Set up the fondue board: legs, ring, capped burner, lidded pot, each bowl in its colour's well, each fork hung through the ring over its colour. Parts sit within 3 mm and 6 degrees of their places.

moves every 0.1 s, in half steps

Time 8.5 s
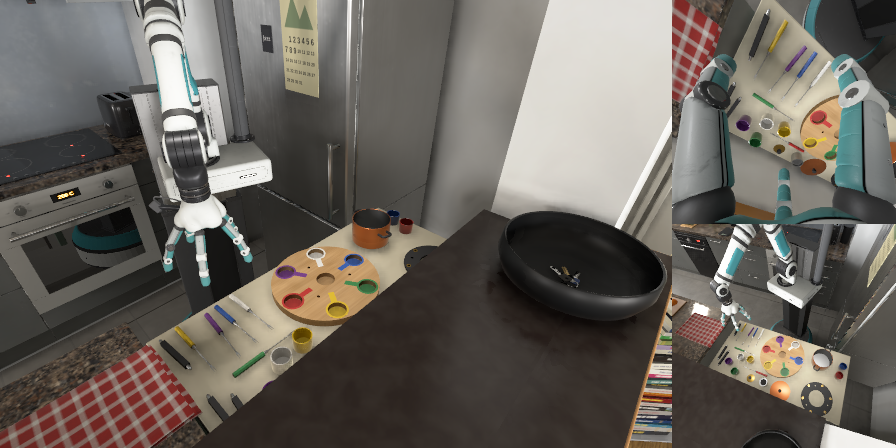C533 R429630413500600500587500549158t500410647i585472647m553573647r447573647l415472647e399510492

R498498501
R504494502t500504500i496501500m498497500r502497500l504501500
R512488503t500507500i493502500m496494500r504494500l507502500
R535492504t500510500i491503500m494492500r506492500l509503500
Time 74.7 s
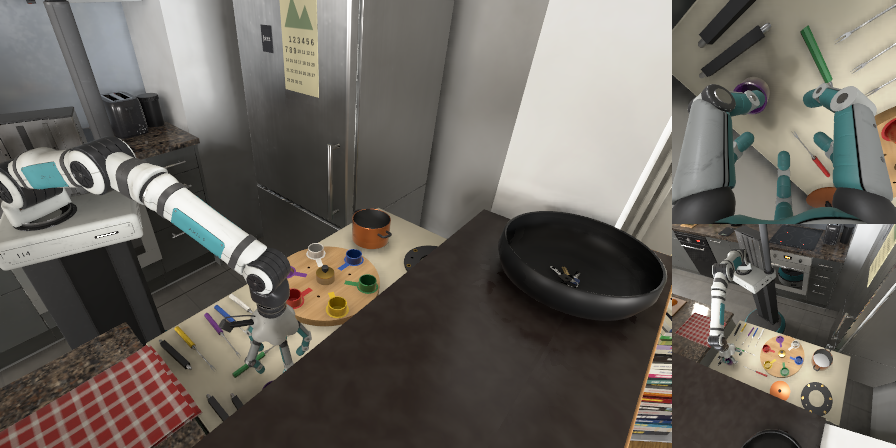C533 R469679379500600501567500574081t500451646i546485646m529539647r471539646l453485646e381579421

R486522413499512498500
R491522444
R494520472497504500500
R496510491
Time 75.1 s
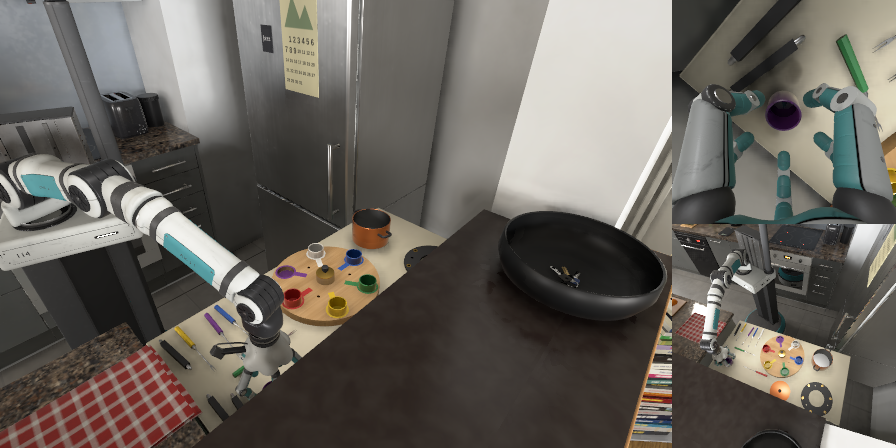C533 R467684368500600500571500570081t500451646i546485646m529539647r471539646l453485646e381588414

hold
hold
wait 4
R498498501
hold
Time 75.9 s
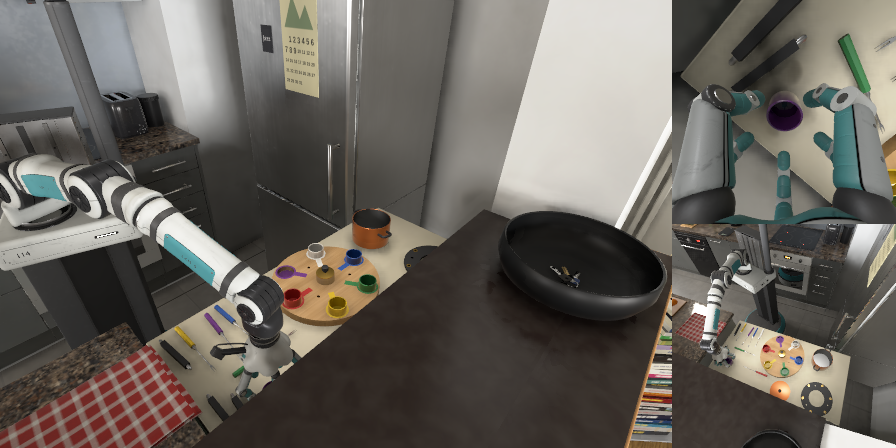C533 R467684368500600499571500570081t500451646i546485646m529539647r471539646l453485646e381589414

R497498502
hold
hold
R497508502502500499500t500501500i499500500m499499500r501499500l501501500
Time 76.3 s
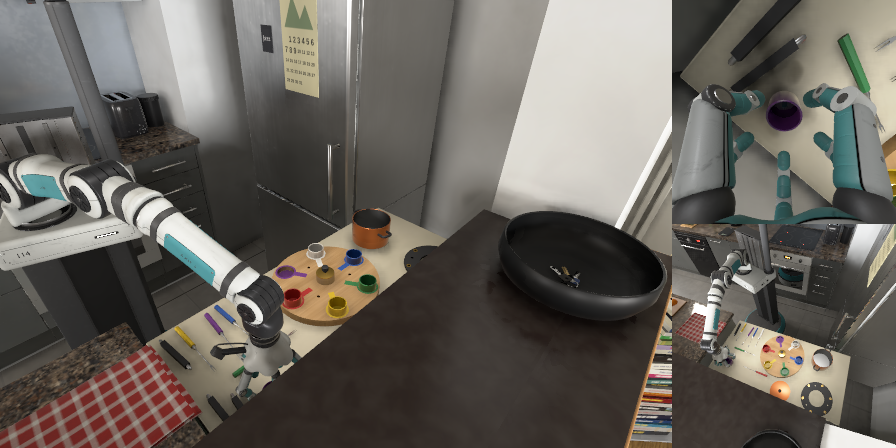C533 R467684369500600500571500570081t500451646i546485646m529539647r471539646l453485646e381589414

R497522502t500505500i496501500m497496500r503496500l504502500
R496534501t500508500i492502500m495493500r505493500l508503500
R497536500500500500500t500510500i490503500m494491500r506492500l510503500
R496528501t500511500i489503500m493491500r507491500l511503500
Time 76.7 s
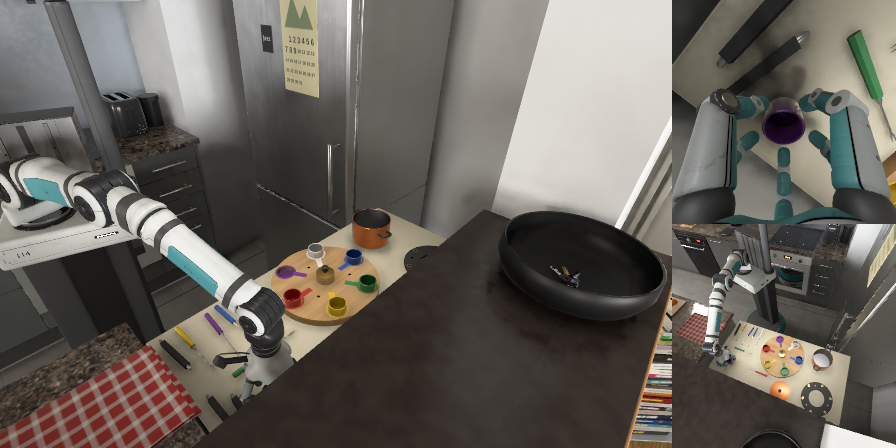C533 R467692369500600500571500570063t500461646i538488646m524532647r476532646l462488646e382594414

R497514502t500511500i489504500m493491500r507491500l511503500
R497504502t500510500i489504500m493491500r507491500l511503500
Rt500502499i497501499m497496498r502497499l504501499
Rt500510495i487504493m491487492r509488493l513505493
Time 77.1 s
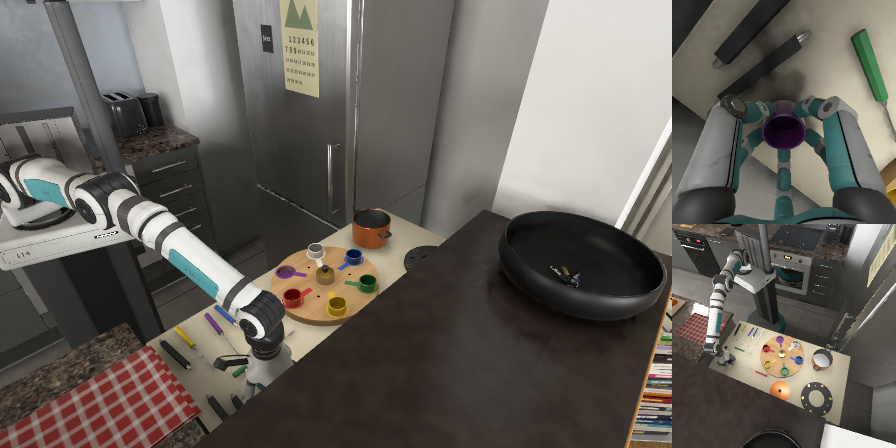C533 R467693369500600500571500570050t500467647i531490646m519527647r480527647l469490647e382595414

Rt500519490i475508486m483477485r516478485l525508486
Rt500523488i471509483m481474482r519475482l529510483
R496494501t500522489i473509484m481475483l528509484
R496482501m481476483r518476484
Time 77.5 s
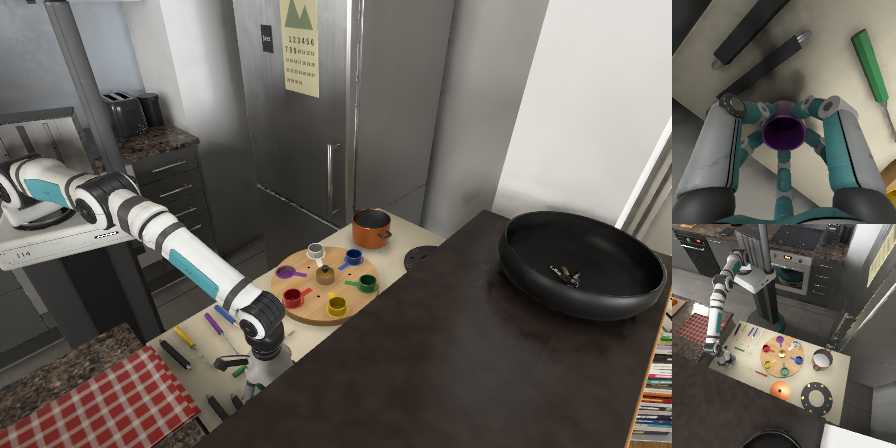C533 R467693369500600500571500570047t500469645i529490645m519525645r482526645l470491645e382595414

R498466507l528508484
R496450528500496500500
R493438555500490500500
R492438583500486500500
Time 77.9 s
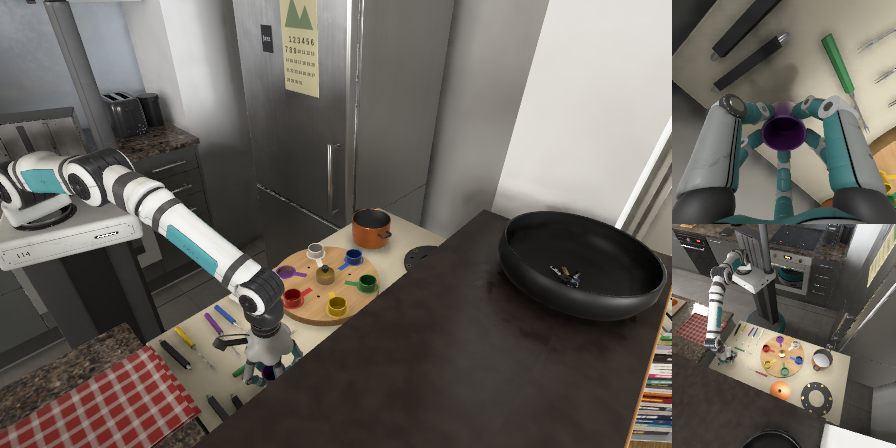C533 R467682377501600500568500574047t500469645i529490645m519525645r481526645l470491645e381583417

R490448604500484500500
R489460613500482500500
R490468614501480502500
R488476616501480502500
